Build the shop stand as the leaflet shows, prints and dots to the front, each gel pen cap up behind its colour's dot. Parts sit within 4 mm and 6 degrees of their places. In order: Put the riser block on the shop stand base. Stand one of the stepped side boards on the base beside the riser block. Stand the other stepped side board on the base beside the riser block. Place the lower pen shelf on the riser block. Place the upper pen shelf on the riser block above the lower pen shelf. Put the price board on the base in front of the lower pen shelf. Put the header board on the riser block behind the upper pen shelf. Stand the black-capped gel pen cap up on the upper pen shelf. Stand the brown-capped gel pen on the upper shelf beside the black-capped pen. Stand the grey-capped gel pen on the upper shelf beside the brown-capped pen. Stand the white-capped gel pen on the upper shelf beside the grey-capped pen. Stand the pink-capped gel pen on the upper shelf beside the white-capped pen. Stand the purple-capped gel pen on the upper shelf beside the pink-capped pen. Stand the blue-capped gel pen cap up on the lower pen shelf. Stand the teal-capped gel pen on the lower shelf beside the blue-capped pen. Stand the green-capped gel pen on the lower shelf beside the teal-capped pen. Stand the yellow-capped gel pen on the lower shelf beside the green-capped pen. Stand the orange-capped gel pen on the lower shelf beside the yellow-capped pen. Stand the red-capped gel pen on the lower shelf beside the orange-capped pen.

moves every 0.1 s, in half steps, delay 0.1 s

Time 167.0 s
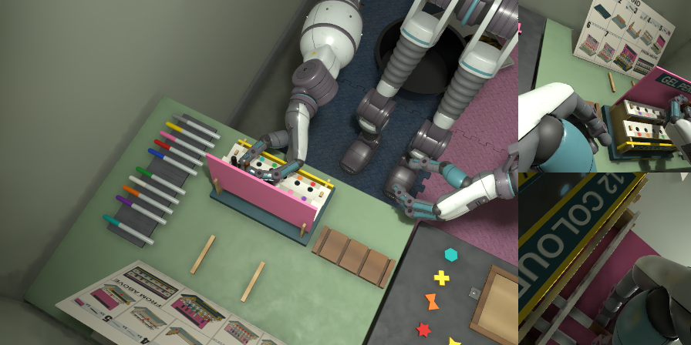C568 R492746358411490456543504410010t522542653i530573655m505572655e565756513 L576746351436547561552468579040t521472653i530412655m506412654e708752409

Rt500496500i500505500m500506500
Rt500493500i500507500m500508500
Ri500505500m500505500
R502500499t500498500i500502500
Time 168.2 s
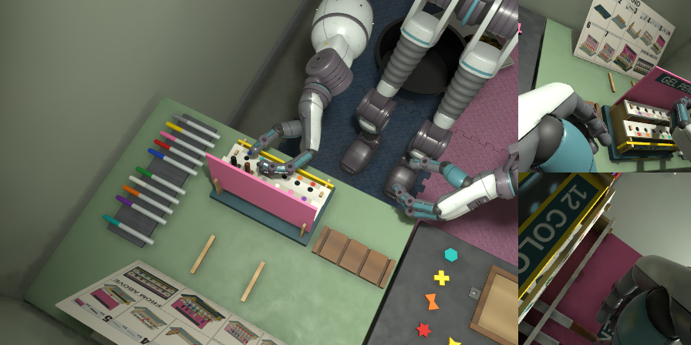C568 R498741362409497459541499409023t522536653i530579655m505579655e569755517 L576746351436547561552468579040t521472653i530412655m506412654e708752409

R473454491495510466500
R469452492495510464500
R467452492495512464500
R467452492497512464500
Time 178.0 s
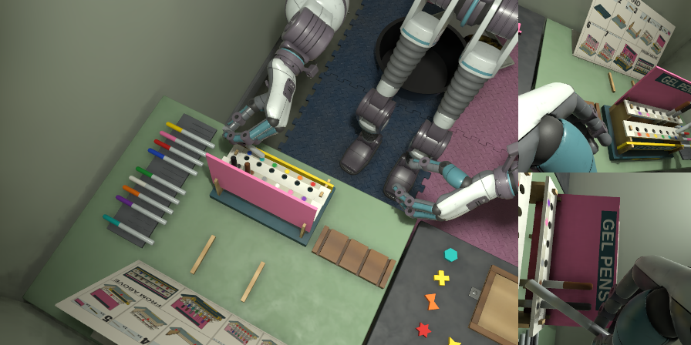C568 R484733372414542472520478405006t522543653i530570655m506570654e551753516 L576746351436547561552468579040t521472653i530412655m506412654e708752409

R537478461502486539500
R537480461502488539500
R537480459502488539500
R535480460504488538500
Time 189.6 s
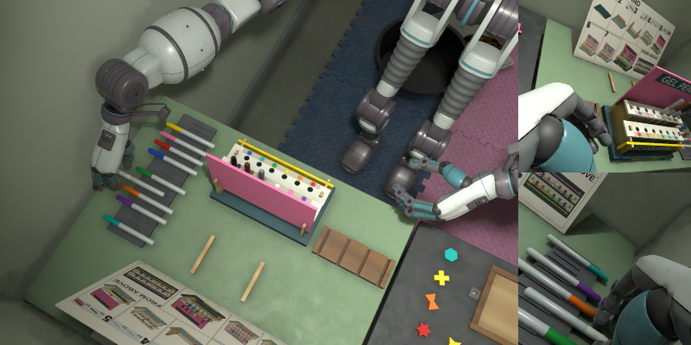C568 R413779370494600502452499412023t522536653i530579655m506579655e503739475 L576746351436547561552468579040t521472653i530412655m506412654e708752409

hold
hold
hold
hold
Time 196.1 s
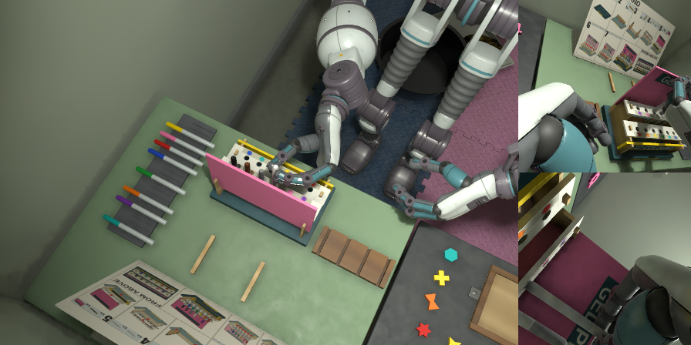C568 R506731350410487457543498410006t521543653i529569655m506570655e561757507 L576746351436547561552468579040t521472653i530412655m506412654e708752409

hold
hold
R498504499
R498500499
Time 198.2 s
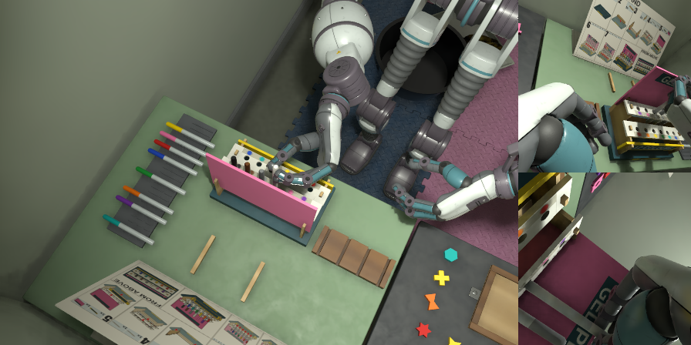C568 R506731350410491457543501410006t522543653i529569655m506569654e553756507 L576746351436547561552468579040t521472653i530412655m506412654e708752409

R500508500
hold
hold
hold
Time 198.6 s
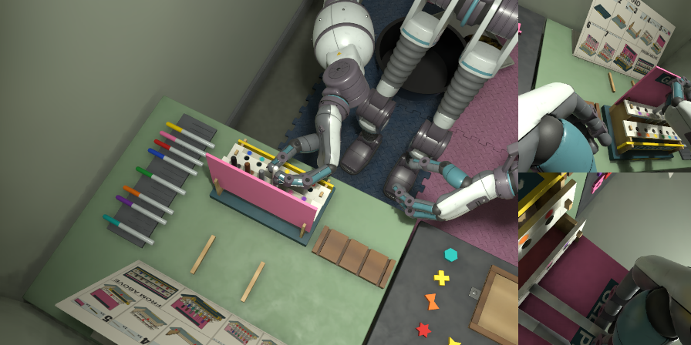C568 R506732350410491457543501410006t522543653i529569655m506569654e555756508 L576746351436547561552468579040t521472653i530412655m506412654e708752409

R500512500
R498524501
R500538500
R500544500
R500544500
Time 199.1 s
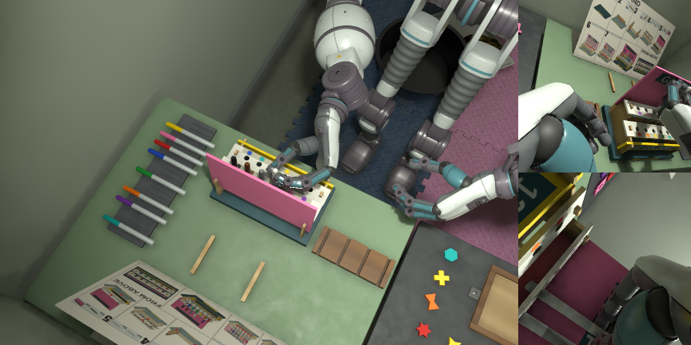C568 R506736350410491457543501410006t522543653i529569655m506569654e559757508 L576746351436547561552468579040t521472653i530412655m506412654e708752409

R500540500
R500530500
R500524500
hold
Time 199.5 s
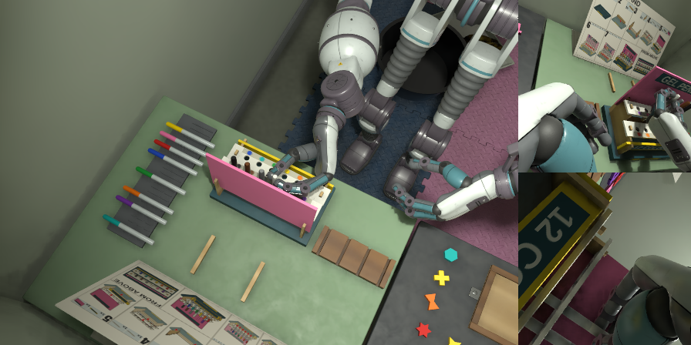C568 R506744350410491457543501410006t522543653i529569655m506569654e568758507 L576746351436547561552468579040t521472653i530412655m506412654e708752409

R500506500m500493497
hold
hold
hold
Rt502513496i500491497m500496499
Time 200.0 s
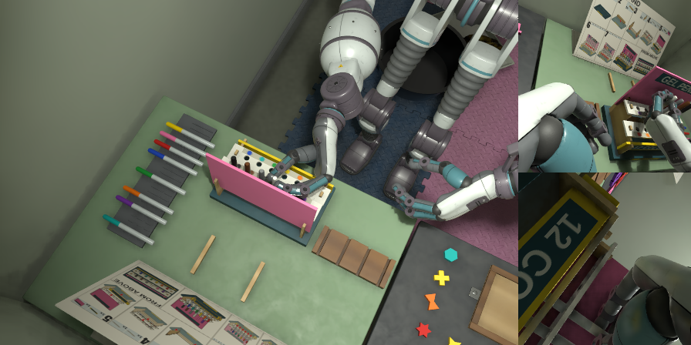C568 R506746349410491457543501410006t522543653i529569655m506569654e570758507 L576746351436547561552468579040t521472653i530412655m506412654e708752409

Rt500499500i500499500m500499500
Ri500501500m500501500
hold
Rt500500499i500501500m500501500
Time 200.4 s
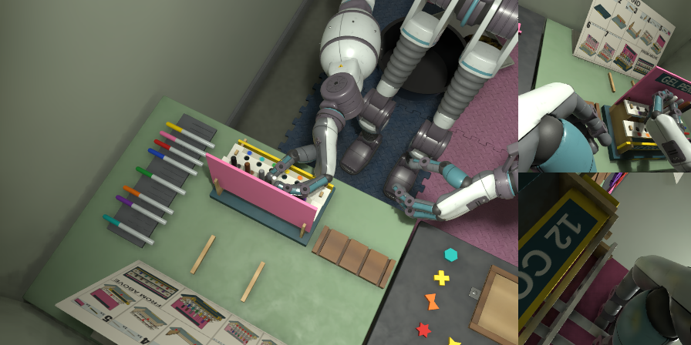C568 R506746349410491457543501410009t521540654i529570656m506570654e570758507 L576746351436547561552468579040t521472653i530412655m506412654e708752409

Rm500501500
Rt500496500i500505500m500505500
Rt500493500i500512499m500508500
Rt500495500i500508499
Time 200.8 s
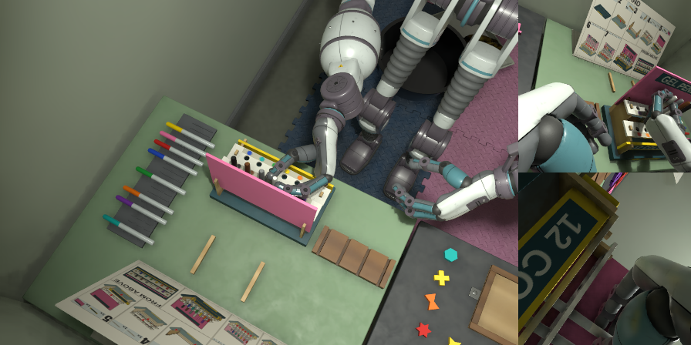C568 R506746349410491457543501410013t521539653i529572655m506573654e569758507 L576746351436547561552468579040t521472653i530412655m506412654e708752409

R501500502t500499500
R510498506t500502500i500499500
R522496511
R534492518
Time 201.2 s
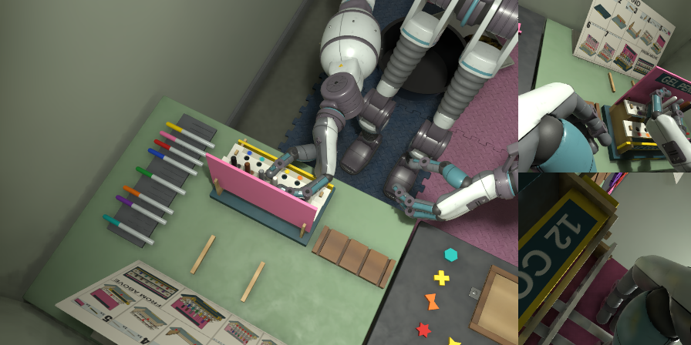C568 R507746350410491457543501410024t521535653i529580655m506579654e570758508 L576746351436547561552468579040t521472653i530412655m506412654e708752409

R535488522499502496500
R522480521497504490500
R503474518495506483500
R482466517496510476500
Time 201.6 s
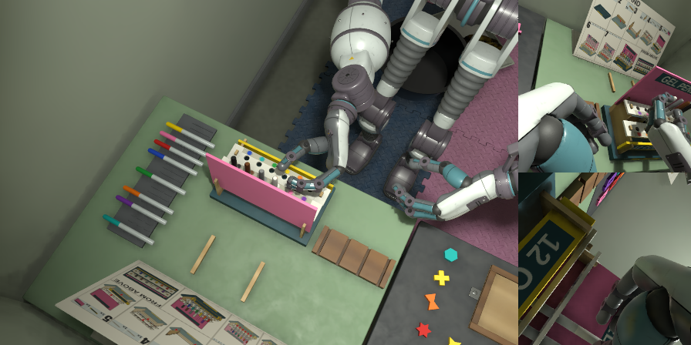C568 R513744353410493458543500410022t521536653i529579655m506579654e575757511 L576746351436547561552468579040t521472653i530412655m506412654e708752409

R471460516494512470500
R465454517493514467500
R466452519495514464500
R464450520495514464500
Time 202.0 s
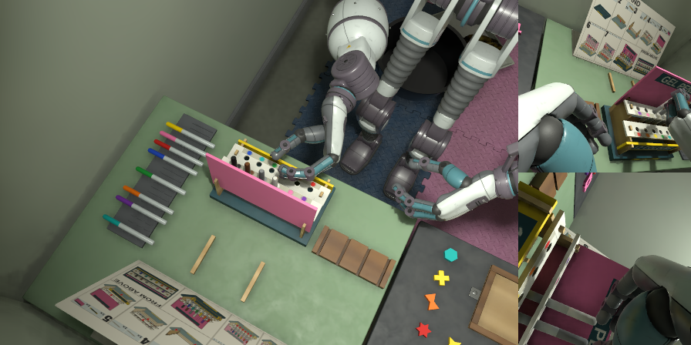C568 R508737358407510465534488407022t521536653i529579655m506579654e568757511 L576746351436547561552468579040t521472653i530412655m506412654e708752409

R462452520495516464500
R461452519495516464500
R461452519494516462500
R461456519492514463500
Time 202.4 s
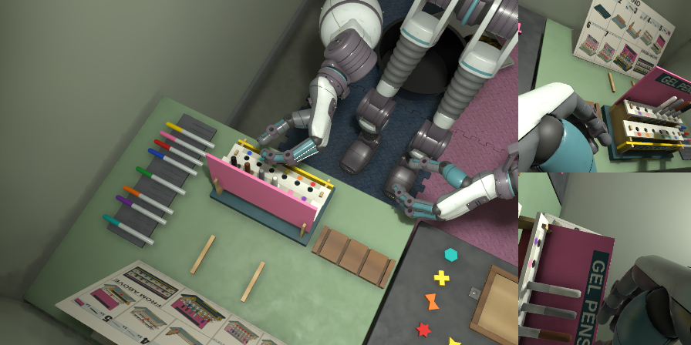C568 R501729362408529473521478405022t521536653i529579655m506579654e562758505 L576746351436547561552468579040t521472653i530412655m506412654e708752409

R460462521492514463500
R458472521493514465500
R456476520492512463500
R455488518492512463500
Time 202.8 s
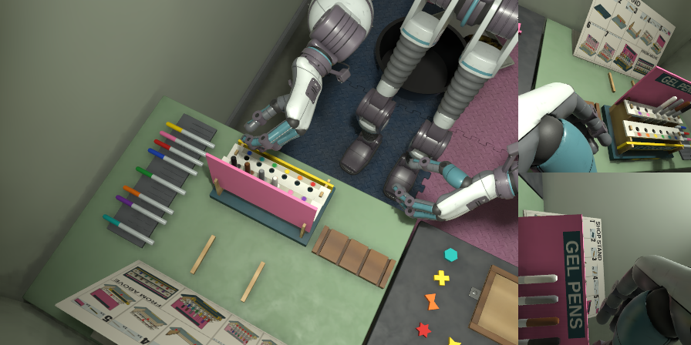C568 R493721367418553479504469405022t521536653i529579655m506579654e558759495 L576746351436547561552468579040t521472653i530412655m506412654e708752409

R453496519492510463500
R453510519492510463500
R451520519490508463500
R451536517488508462500
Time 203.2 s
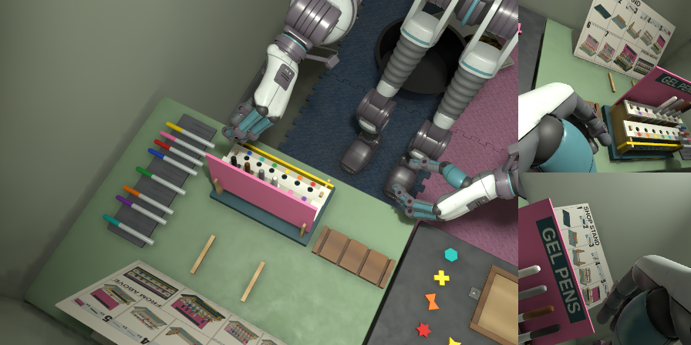C568 R484721371433572481488464407022t521536653i529579655m506579654e553760489 L576746351436547561552468579040t521472653i530412655m506412654e708752409

R449552518488506462500
R448570516486504464500
R446584516486504464500
R446596516484502465500
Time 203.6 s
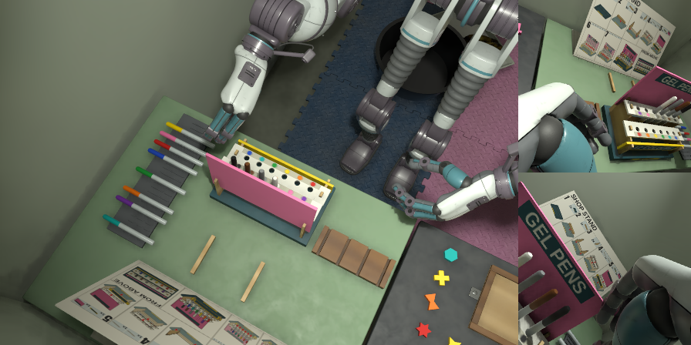C568 R476730374451584477476461411022t521536653i529579655m506579654e552759491 L576746351436547561552468579040t521472653i530412655m506412654e708752409

R446600516484502465500e506496530
R452600513484502465500e506496521
R459592509487504466500e501498512
R472578505488504470500e502500506
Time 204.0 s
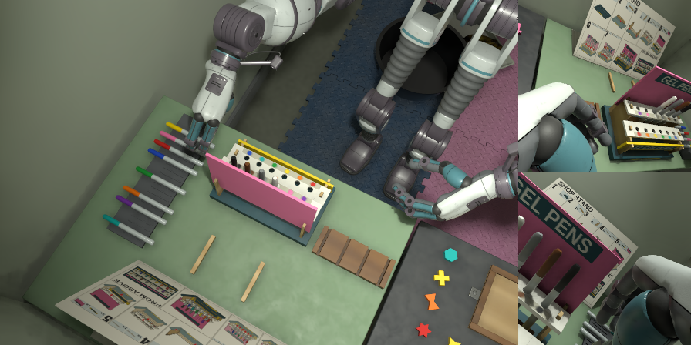C568 R466752377475591467463460416022t521536653i529579655m506579654e553758496 L576746351436547561552468579040t521472653i530412655m506412654e708752409

R486564504491504473500e506502498
R498552499493504475500
R501546496494504477500
R505540495497504480500e501500498
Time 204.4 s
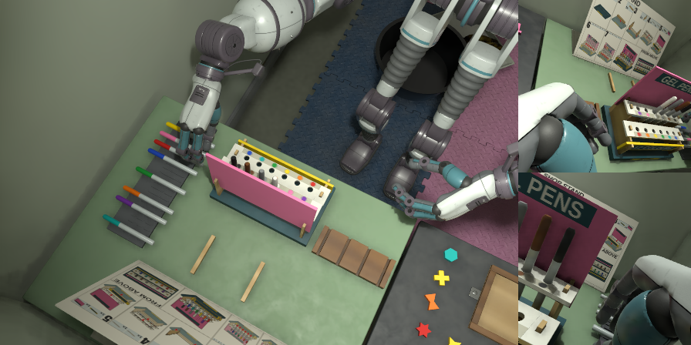C568 R463766377493592461453462420022t521536653i529579655m506579654e553758497 L576746351436547561552468579040t521472653i530412655m506412654e707752409

R505528497498504484500e496498507
R504514499e494498508
R502506499e499500504
hold
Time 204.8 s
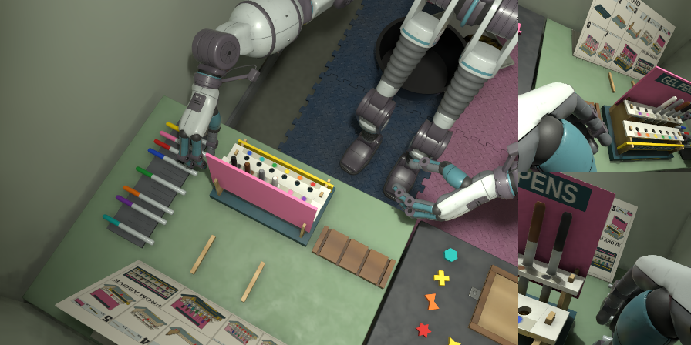C568 R464772376503591459447466422022t521536653i529579655m506579654e553758497 L576746351436547561552468579040t521472653i530412655m506412654e708752409

hold
hold
R504514499
R506526500
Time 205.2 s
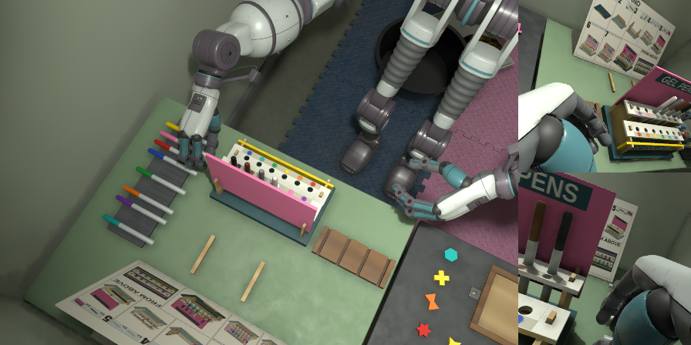C568 R464772376502591459447466422022t521536653i529579655m506579654e553758497 L576746351436547561552468579040t521472653i530412655m506412654e708752409

R504528501
R497520503
R482512509
R471506516
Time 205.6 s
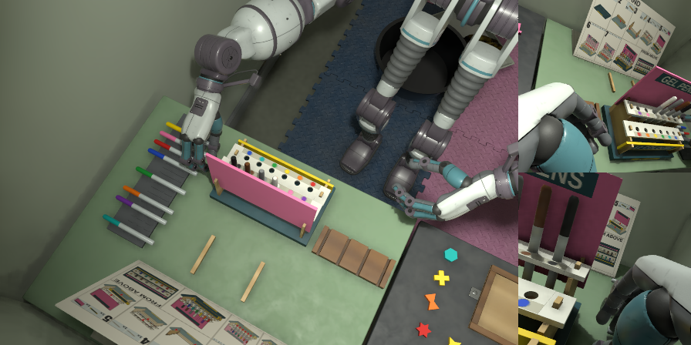C568 R464777376502591459447466422022t521536653i529579655m506579654e554758498 L576746351436547561552468579040t521472653i530412655m506412654e708752409

R463498518
R464500520
R468500519
R473500515
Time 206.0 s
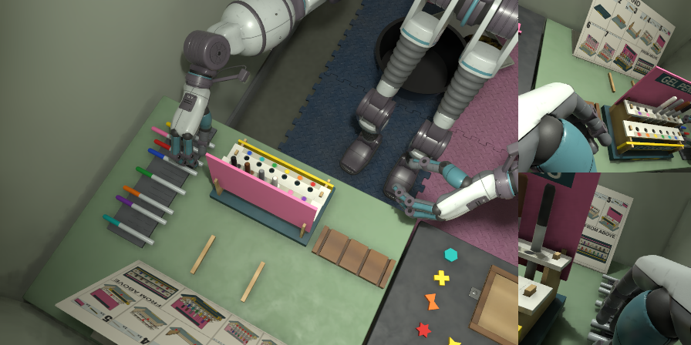C568 R457777380502591459447466422022t521536653i529579655m506579654e549757500 L576746351436547561552468579040t521472653i530412655m506412654e708752409

R482496509
R489492505
R491482506502500499500e493500496
R486472510504500501500
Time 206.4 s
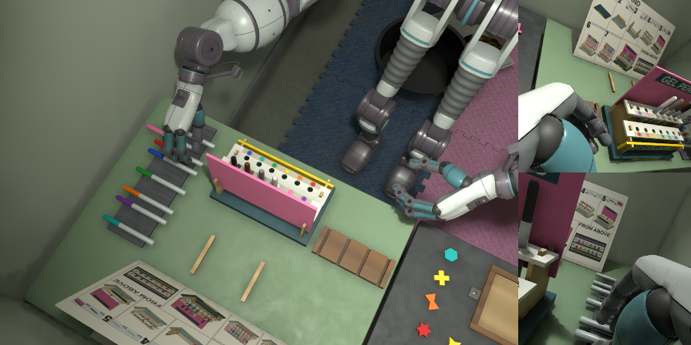C568 R454776382502591459447466422022t521536653i529579655m506579654e546756501 L576746351436547561552468579040t521472653i530412655m506412654e708752409

R474476517511500503500
R459488525520498505500
R447500535528498505500
R440506541535498507500
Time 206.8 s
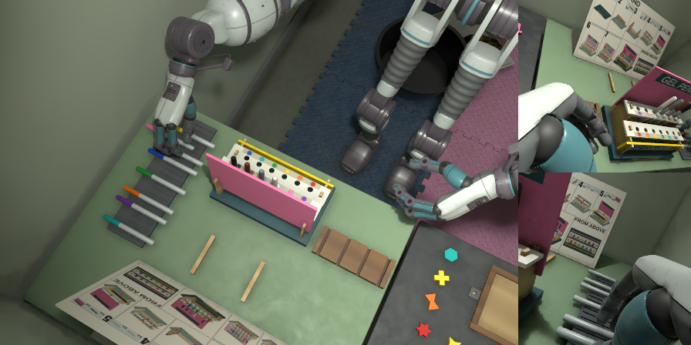C568 R449772386501594466448471420022t521536653i529579655m506579654e540754502 L576746351436547561552468579040t521472653i530412655m506412654e708752409

R437508544537498507500
R439508541536498509500e432470501
R446510537531498508500e446474500
R458510530524498506500
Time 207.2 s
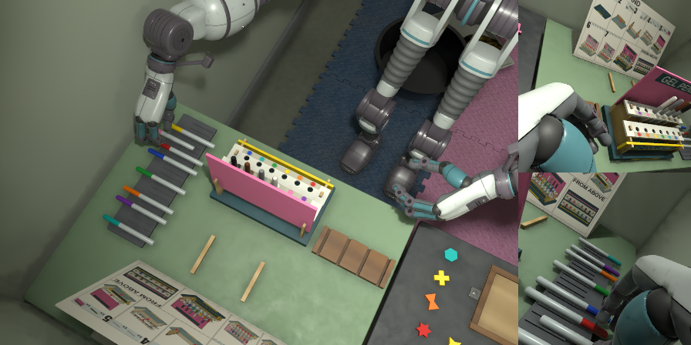C568 R435775396496600492451491414022t521536653i529579655m506579654e526749504 L576746351436547561552468579040t521472653i530412655m506412654e708752409

R472518520518498504500
R482526511511500503500
R493528504
R498524501
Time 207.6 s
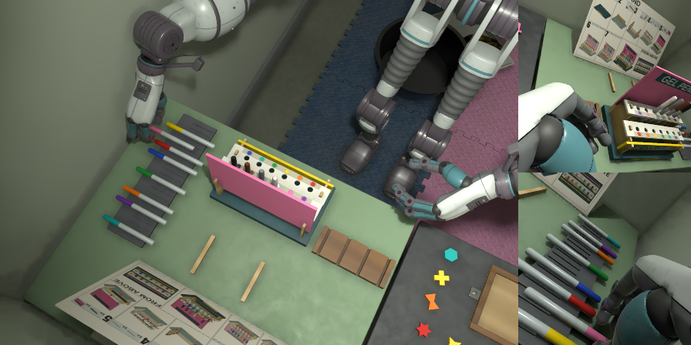C568 R430779401494600503451499413022t521536653i529579655m506579654e520745504 L576746351436547561552468579040t521472653i530412655m506412654e708752409

R500516500
hold
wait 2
R502498501t500503500i500497500m500496500
Rt500505500i500495500m500495500
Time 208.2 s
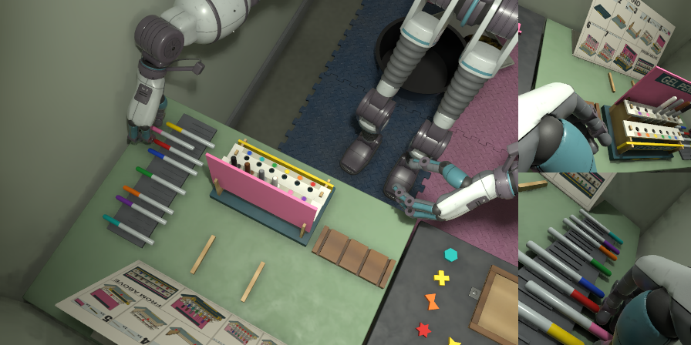C568 R430781401493600503451499413022t521536653i529579655m506579654e520746504 L576746351436547561552468579040t521472653i530412655m506412654e708752409

R502498501i500495500m500495500
Rt500504500i500495500m500495500
Rt500504500i500495500m500495500
Rt500504500i500494500m500495500
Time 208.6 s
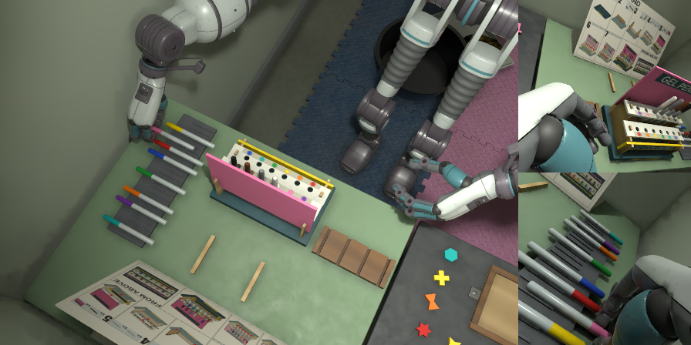C568 R430781401493600503451499413011t521541653i529573655m506573655e521746504 L576746351436547561552468579040t521472653i530412655m506412654e708752409

Rt500501500i500498500m500499500
Rt501510497i500494497m500498498
Rt502519493i500489495m501495497
R500496500t503524491i500486494m501493496
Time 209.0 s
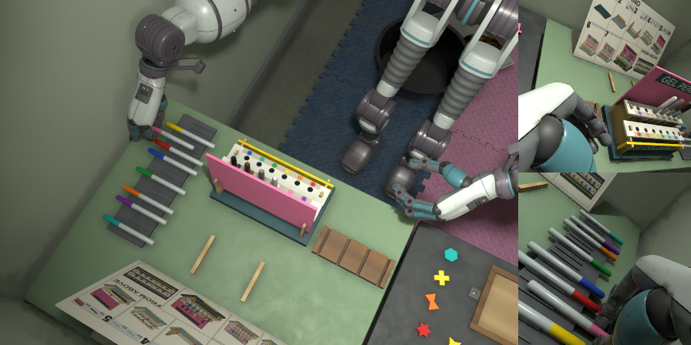C568 R430781401493600503451499413008t521542654i530571655m505571655e521746504 L576746351436547561552468579040t521472653i530412655m506412654e708752409

R502472499501500502500t502522492
R503448497501500504500t502522492i499485494m500492496
R509438495501496512500m500492497
R515446494503492520500
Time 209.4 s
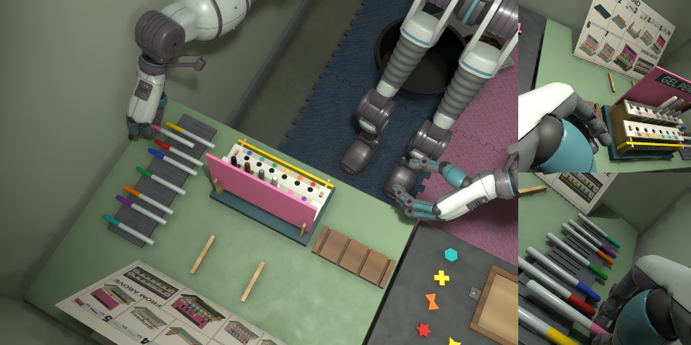C568 R430776401492600503451499413006t522544653i530570654m506571654e520745504 L576746351436547561552468579040t521472653i530412655m506412654e708752409

R521452492505490528500
R526450489505488534500e518504520
R539446483503486536500
R554444477502484537500
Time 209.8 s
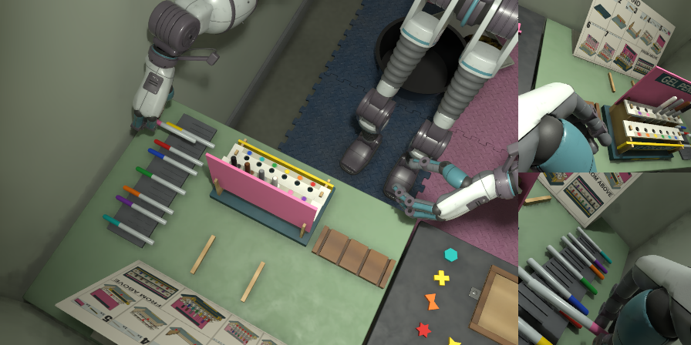C568 R433766400477597505456494410006t522544653i529570654m506570654e521745508 L576746351436547561552468579040t521472653i530412655m506412654e708752409

R568444474502482537500
R577448471502480537500
R585448469501480535500
R591448468501478535500
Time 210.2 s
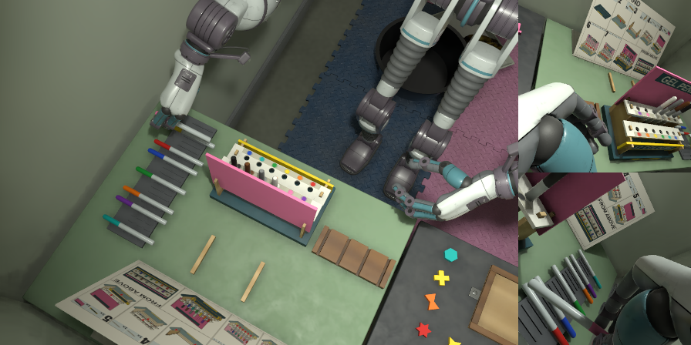C568 R443754395452588502470486406006t522544653i529570654m506570654e527746513 L576746351436547561552468579040t521472653i530412655m506412654e708752409

R594448465500478533500
R598450464500478533500e533510508
R597450462500478533500e533512501
R597452462500478533500e531512500
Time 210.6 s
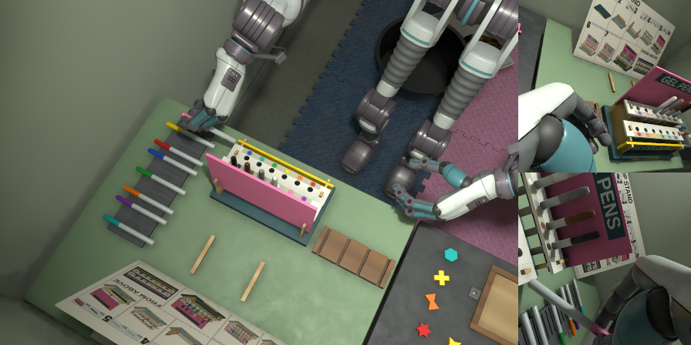C568 R462742387431572493490481402006t522544653i529570654m506570654e533747516 L576746351436547561552468579040t521472653i530412655m506412654e708752409

R594456458499478535500e526510497
R592460457499480535500
R587462454499480535500
R583466453501480535500
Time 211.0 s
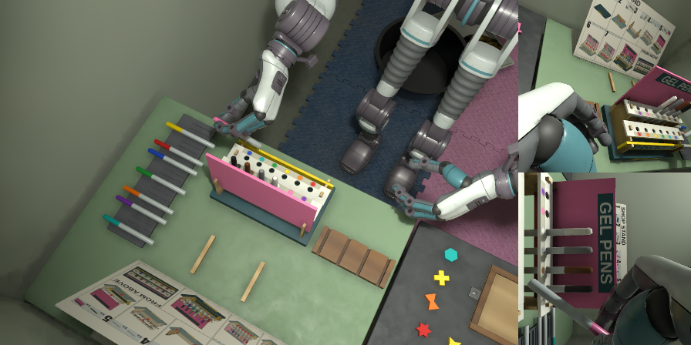C568 R479733379418555484507482402006t522544653i529570654m506570654e539750515 L576746351436547561552468579040t521472653i530412655m506412654e708752409

R578474450499480535500
R571480448500482537500
R564488446500484537500
R559492441500484537500
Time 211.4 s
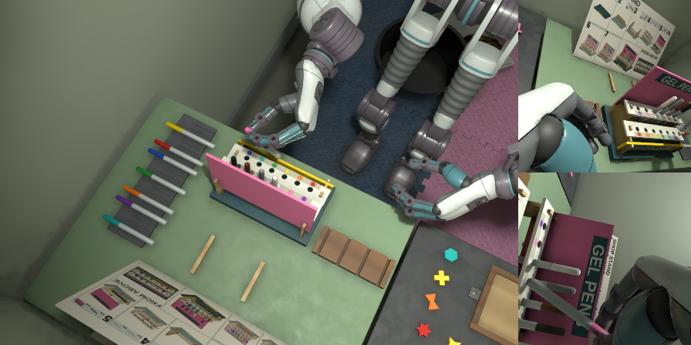C568 R497724367409531471526487404006t522544653i529570654m506570654e543753512 L576746351436547561552468579040t521472653i530412655m506412654e708752409

R552496441498484538500
R546500440497486536500
R540506448498488532500
R534510456499490527500
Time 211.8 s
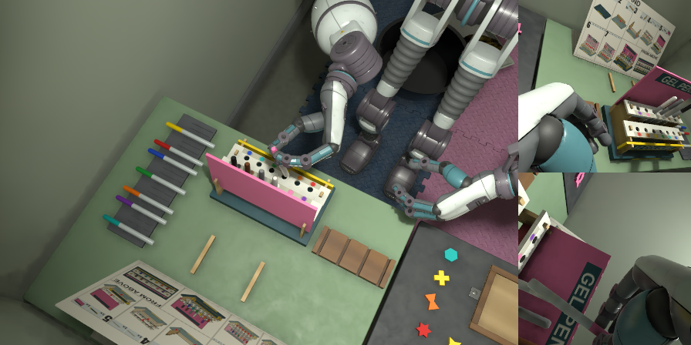C568 R508722355408506462537495407006t522544653i529570654m506570654e547755506 L576746351436547561552468579040t521472653i530412655m506412654e708752409

R523518469499492521500
R515526479500494515500
R508528490
R505526495
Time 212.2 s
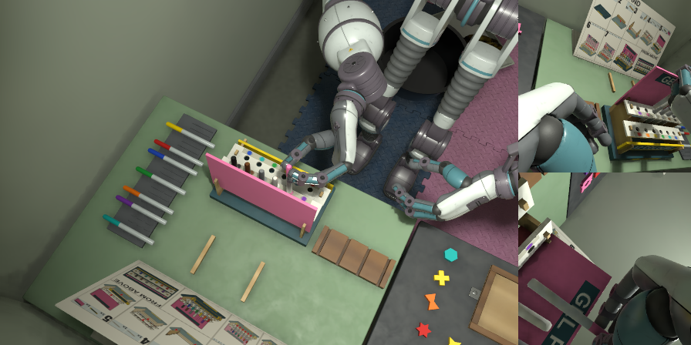C568 R513724347410493458542500409006t522544653i529570654m506570654e551757503 L576746351436547561552468579040t521472653i530412655m506412654e708752409

R501516498500498500500
R500506500
hold
hold
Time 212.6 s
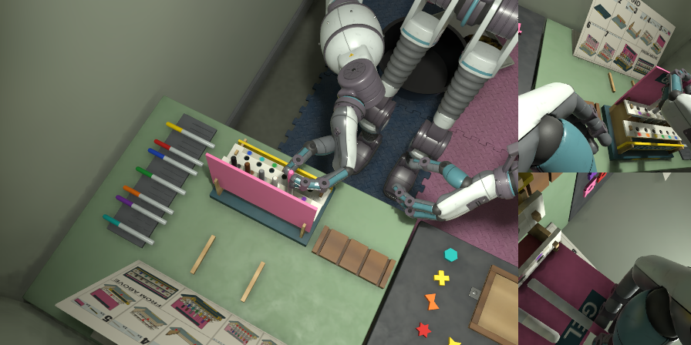C568 R514728346410491456544501410006t522544653i529570654m506570654e553757504 L576746351436547561552468579040t521472653i530412655m506412654e708752409

hold
R499506498499500504500
R499510498500502506500
R499514498
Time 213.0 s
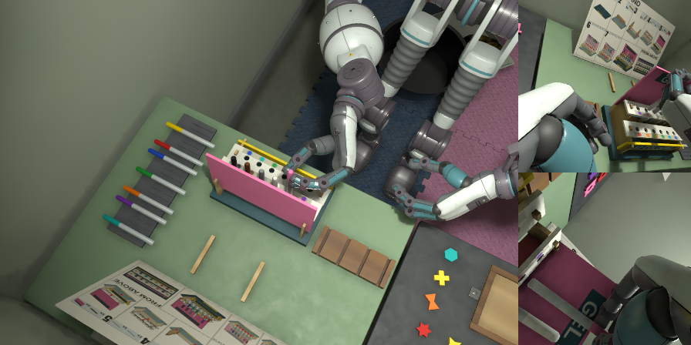C568 R514728346411490456544502410006t522544653i529570654m506570654e554757504 L576746351436547561552468579040t521472653i530412655m506412654e708752409

R500510500501500502500
R500510500
R500510500
R500510500
